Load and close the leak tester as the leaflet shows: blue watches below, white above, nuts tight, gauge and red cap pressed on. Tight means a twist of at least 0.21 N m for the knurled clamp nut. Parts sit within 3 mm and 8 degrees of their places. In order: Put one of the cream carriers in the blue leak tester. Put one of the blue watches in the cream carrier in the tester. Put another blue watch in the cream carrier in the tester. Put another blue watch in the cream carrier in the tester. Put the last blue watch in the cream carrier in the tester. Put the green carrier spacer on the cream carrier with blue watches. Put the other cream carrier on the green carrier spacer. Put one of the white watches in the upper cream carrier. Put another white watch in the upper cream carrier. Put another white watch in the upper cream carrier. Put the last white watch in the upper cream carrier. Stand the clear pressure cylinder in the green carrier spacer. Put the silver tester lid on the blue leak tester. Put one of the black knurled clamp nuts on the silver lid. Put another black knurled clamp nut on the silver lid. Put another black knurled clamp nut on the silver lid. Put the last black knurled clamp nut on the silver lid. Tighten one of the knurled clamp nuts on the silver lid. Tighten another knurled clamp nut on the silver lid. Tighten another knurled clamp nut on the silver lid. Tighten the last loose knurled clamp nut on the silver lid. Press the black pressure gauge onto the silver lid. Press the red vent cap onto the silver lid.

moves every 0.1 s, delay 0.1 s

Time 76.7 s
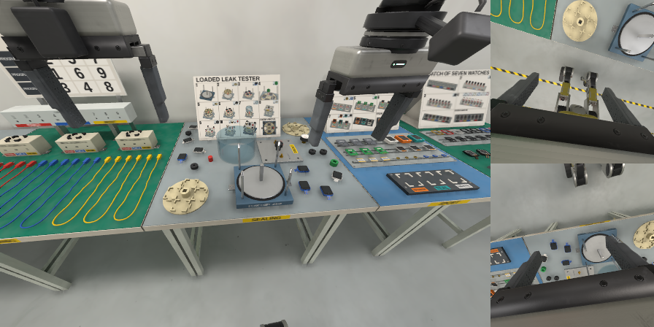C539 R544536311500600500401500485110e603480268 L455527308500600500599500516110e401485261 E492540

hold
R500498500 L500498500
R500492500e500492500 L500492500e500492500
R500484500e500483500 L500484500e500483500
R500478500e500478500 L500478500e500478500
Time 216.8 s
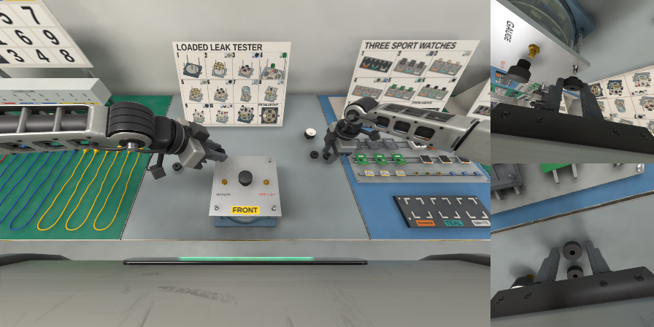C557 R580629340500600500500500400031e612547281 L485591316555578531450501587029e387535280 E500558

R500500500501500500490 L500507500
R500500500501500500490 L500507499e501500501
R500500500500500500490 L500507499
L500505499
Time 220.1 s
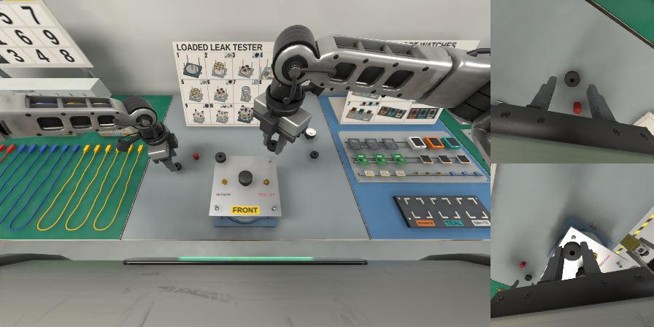C557 R519584316500600500570500429029e589533303 L438621327500600500474500597054e390534284 E500558

hold
hold
hold
R501502499 L501508500
R502505499 L501516501
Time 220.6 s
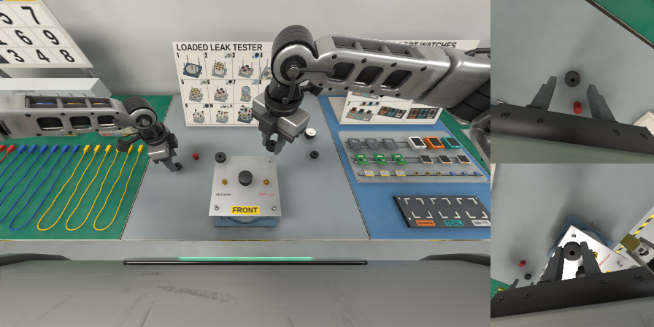C557 R518584316499600500571500429029e589533303 L438621327500600500474500596054e390534284 E500558

R501511499 L501519501
R500515500 L500517500
R500516500 L500511500
R500515500 L500505500500500501460
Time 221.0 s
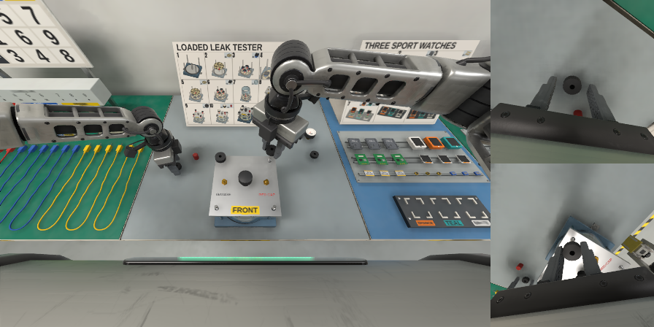C557 R519589316500600500571500429029e590536302 L439629327500600500474501596054e392537286 E500558

R500512500 L500502500500500501460
R500509500 L500501499500500500460
R500507500e500499500 L500500500501500500490
R500507500 L500500500500500500490
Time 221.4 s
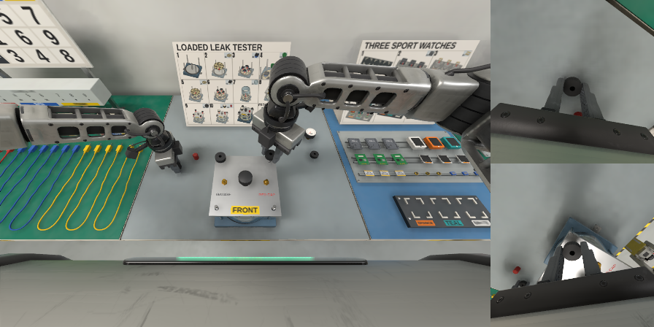C557 R519594316499600500571500429029e590538302 L439629327500600500474500597028e392538286 E500558

R500506500 L500500500500500500490
R500505500
hold
hold
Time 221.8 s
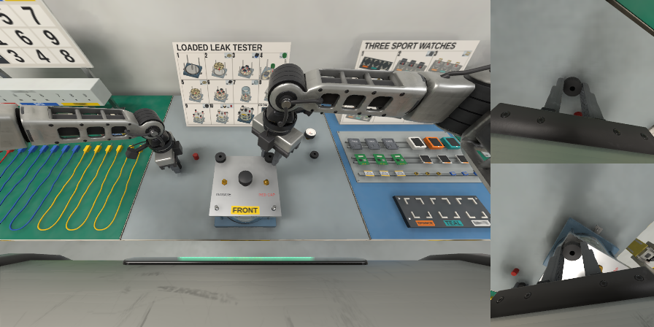C557 R519597316500600500571500429029e590539302 L439629327500600500474500597028e392538286 E500558

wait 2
R501501500500500500510
hold
R500500500
hold
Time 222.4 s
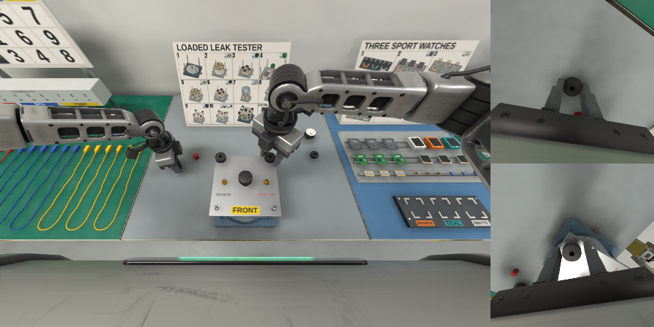C557 R519597316499600500571500429039e590539301 L439629327500600500474500597028e392538286 E500558

R499495500 L500495500
R500488500 L500487500
R505485503500501500500 L505473497500502500500
R513486507500504500500 L513458492500506500500e495480498
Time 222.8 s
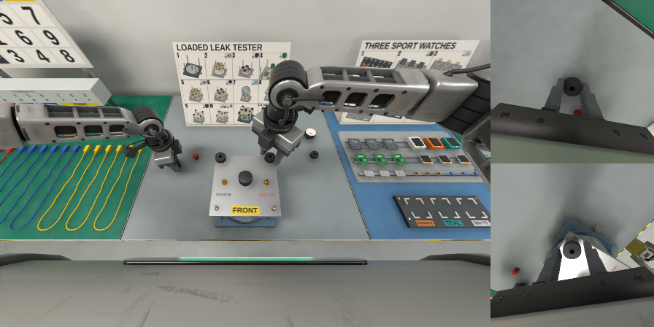C557 R519595316499600500571500429039e590538302 L439627327500600500474500597028e392537285 E500558

R526491513500508500515 L527448485499512500500e498474502
R541496521500512500500 L541444477499519500500
R551504527500515500500 L551444470499524500500
R555514528500517500500 L555444468500526500500
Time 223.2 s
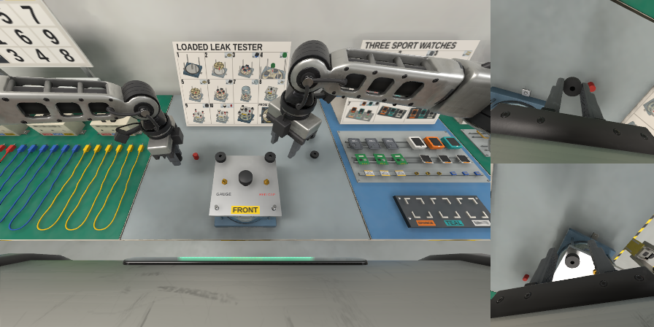C557 R530590322499600500562500421054e598535297 L450605321500600500491500600028e391526286 E500558

R556527529500518500500 L556454467500527501500
R556539529500517500500 L557469467499527501500
R551547526500515499500 L557483467499527500500e548488530
R542549521500513499500 L557494467499526499500e553494528
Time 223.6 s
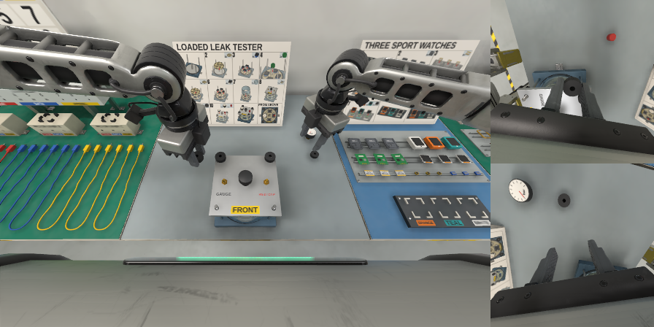C557 R554601334499600500540500408054e609538288 L474585307499600501531499595028e404518297 E500558

R528542514501509500500 L557499467499526499500e559498525
R514531507501504500500 L556500467500526500500
R504518503 L555500468500526500500
R500507501 L552500470500524499500
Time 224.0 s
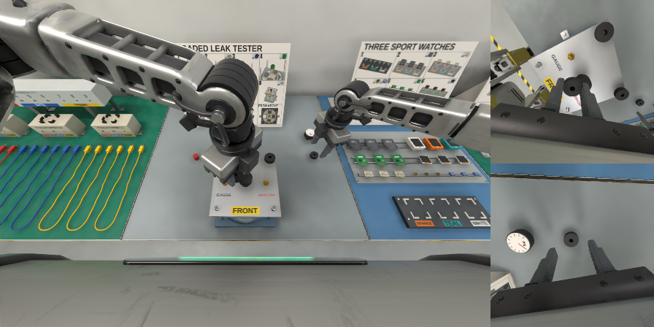C557 R567620341499600499526500404054e609544285 L499585293499600501566500575028e430517308 E500558

L542500476500520499500
L529500483500514499500
L516500491500507499500
L506500497
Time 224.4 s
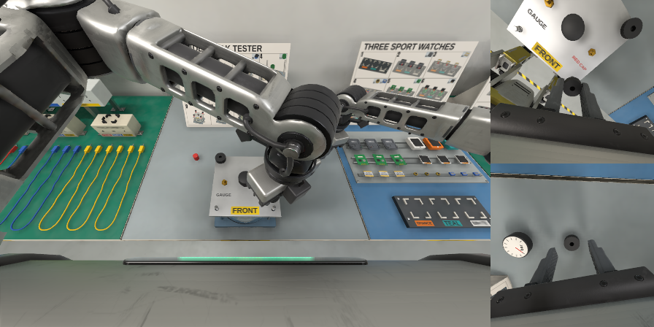C557 R567622341499600500526500404054e609545286 L517585282499600501585500552028e452518310 E500558

hold
hold
hold
hold
R500508500 L499502499
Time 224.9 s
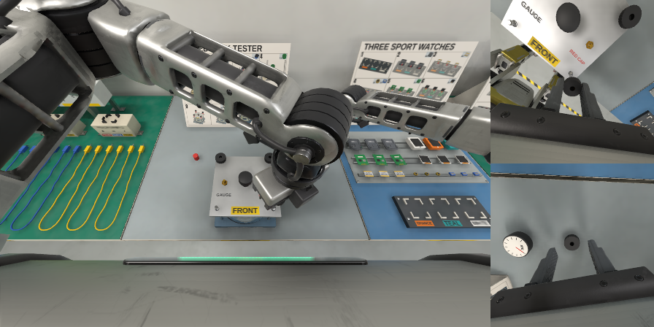C557 R567622341499600500526500404054e609545286 L519585281500600501586499551028e454519309 E500558

R500516501500500499500 L499505498499501500500
R499519501 L500510498
R499517500 L500515500
R500511500 L500516500
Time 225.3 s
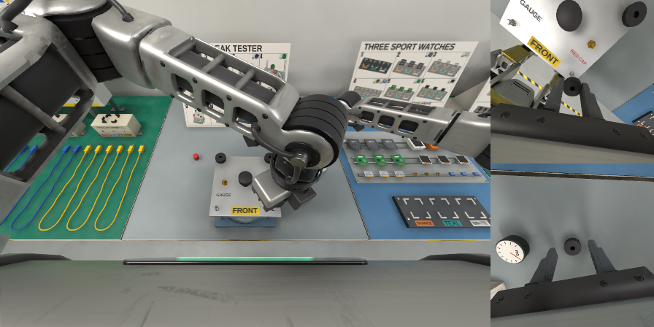C557 R567627341500600500526500404054e607548286 L519587281500600500587500550028e454520309 E500558

R501505500500500500460 L500515499
R500501500500500500460 L500512499
R500500499500500500461 L500509500
R500500500 L500507500
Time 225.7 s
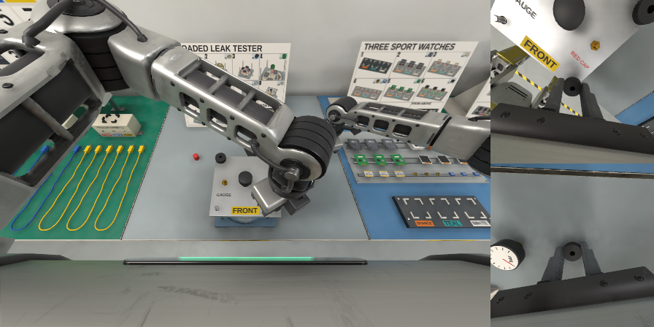C557 R567630341500600500526500404029e606549287 L519594280500600500587500550028e454524310 E500558

L500506500
L500506500
L500505500
hold
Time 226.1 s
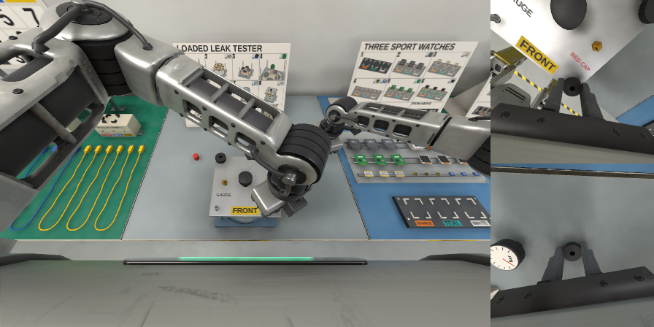C557 R567630341500600500526500404029e606549287 L519597280500600500587500550028e455525310 E500558

hold
L500500500500499501511
hold
L500500500500500500500
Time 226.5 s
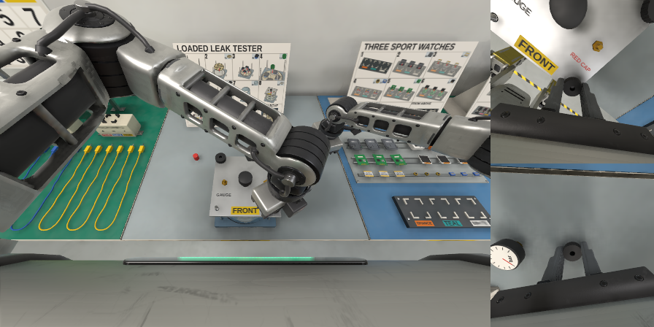C557 R567630341500600500526500404029e606549287 L519597280500600500586500550030e455526310 E500558

hold
R500499500 L499499500
R500492500 L500492500
R499482499 L499484501500499500500
